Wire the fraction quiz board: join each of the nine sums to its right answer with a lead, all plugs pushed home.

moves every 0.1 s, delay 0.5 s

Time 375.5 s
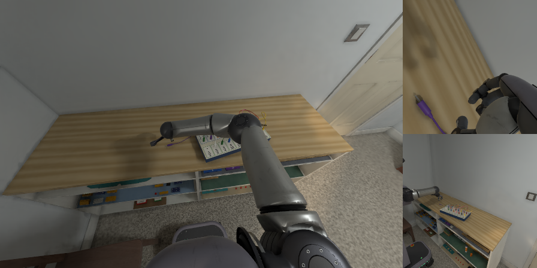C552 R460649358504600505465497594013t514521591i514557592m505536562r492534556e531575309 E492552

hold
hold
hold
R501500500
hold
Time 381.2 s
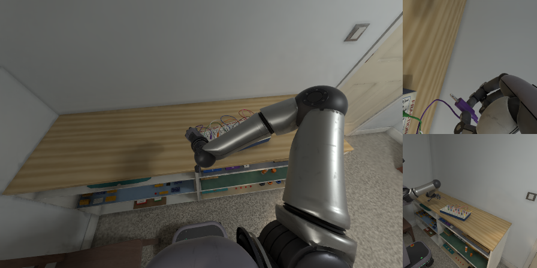C552 R500623341534564569418483555001t514529589i516547591m506538553r492536547e561549302 E492552

hold
hold
hold
hold
R498504498504500498500t503515493i503484489
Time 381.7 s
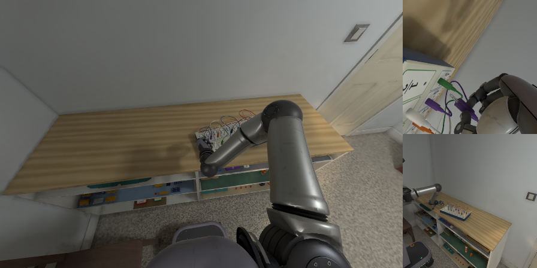C552 R511643348550540577417499555001t514529589i516547591m506538553r492536547e551563308 E492552

R497509497507500496500
R497512497508500495500
R497511497506500496500
R498509498504500497500
R499507498
R500505499
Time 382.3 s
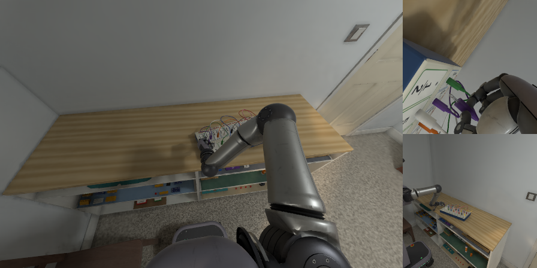C552 R511646349551537578417500555001t514529589i516547591m506538553r492536547e549565309 E492552

R500504499
R499503498
R498503496
hold
Ri503484488
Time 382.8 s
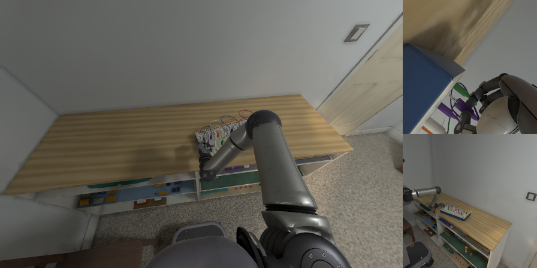C552 R511650349553528580417500555001t514529590i516547592m506538553r492536547e544572310 E492552

hold
hold
R499502497498500501500
R499503495496500502500
R499504495496500502500
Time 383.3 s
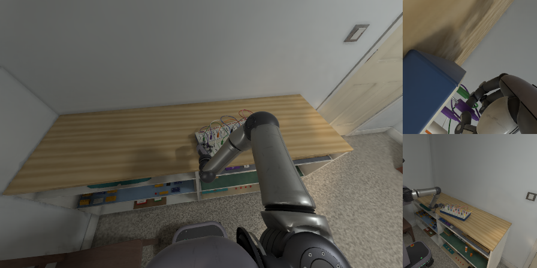C552 R511651348553527580417499555000t513529590i516547592m506538553r492536547e543573310 E492552

R499503495496500502500
R500505496496500502500
R500506497496500502500
R500507498497500502500
R501508499
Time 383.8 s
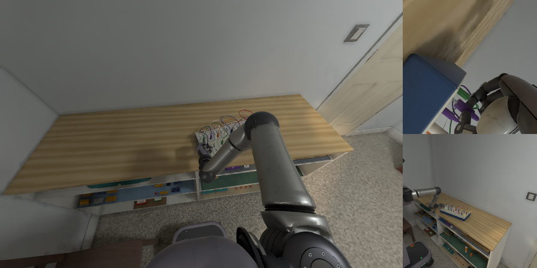C552 R510652348553529580417499555001t514529590i516547592m506538553r492536547e544573310 E492552

R501509498
R501508498
R501506498
hold
hold
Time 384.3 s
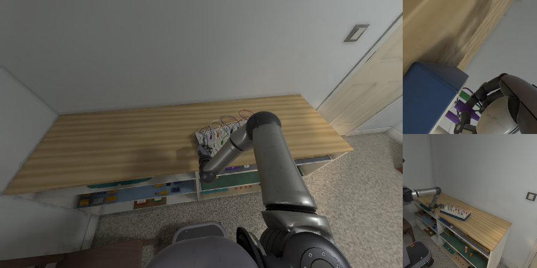C552 R510653347552534578417499556001t514529590i515547592m506538553r492536547e545573310 E492552

R500502499t503508497i502491495
R498499497498499499500t501500500i500499500
R494496490496498498500t500498500i499501500e503493500
R487491481492496497500t500497500i499502500
R480480470484492495500t500496500i500503499
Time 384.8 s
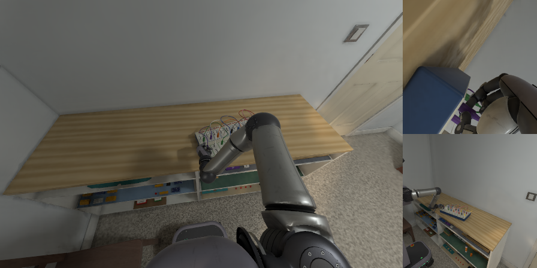C552 R510655347552535578417499556001t513529590i515547592m506538553r492536547e545574310 E492552

R474469462476487493500t500492500i499509499m500499503r500499502
R470460459475484493500t500495500m500499506r500499504e509441488
R466455461477483495500i499506500m500499506r500499504e508442484
R458459463479483498500m500500505r500499505e500451483
R450466466481483499500m500500504r500499505e492460486
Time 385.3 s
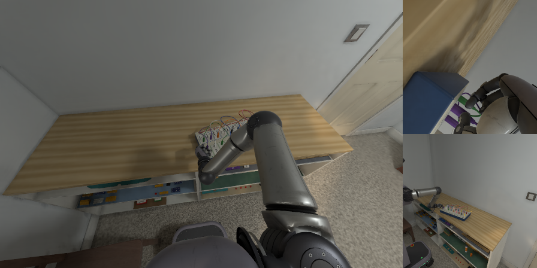C552 R508654343550539577415504553004t514527590i515549592m506538553r492536547e545572309 E492552

R444473468482483501500
R441477469482483502500t501500500
R440479470482484504500e479481491
R440480470482485506500r500500501e480486492
R440480471482487509500e481491494
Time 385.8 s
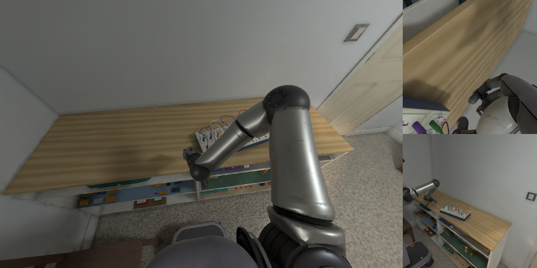C552 R493638327537560571407524528013t514521590i514557591m506536560r492534552e547550305 E492552

R440480471481487511500m500500501e481494495
R441480472481488512500e483498498
R444481474482489513500
R454485478484492512500
R465488483488494510500
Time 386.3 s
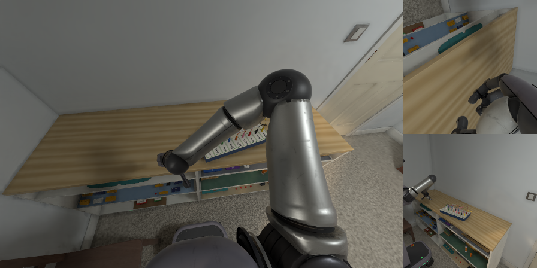C552 R468629314519579559403524499013t514521590i514557592m506536562r492534555e539539301 E492552

R479493490493496506500
R490496495
hold
R499499500
hold
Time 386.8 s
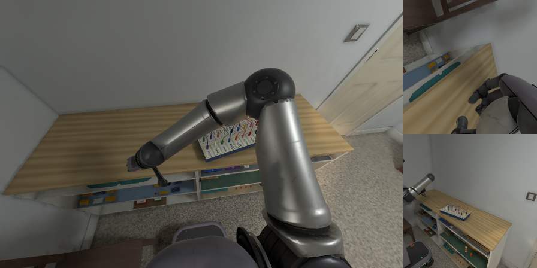C552 R445622302497592538402505480013t514521590i514557592m506536563r492534556e531538299 E492552

hold
hold
hold
hold
hold
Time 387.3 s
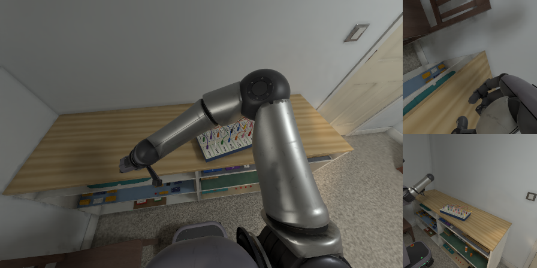C552 R441621301492594534403500477013t514521590i514557592m506536563r492534556e528539299 E492552

hold
hold
hold
hold
hold
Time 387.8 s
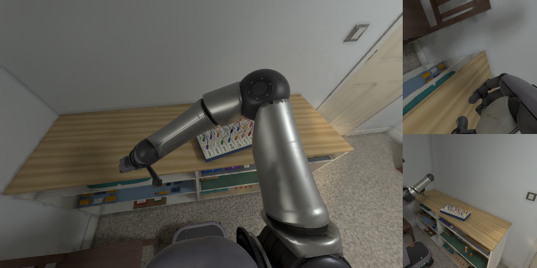C552 R441621301492594534403500477013t514521590i514557592m506536563r492534556e528539299 E492552

done
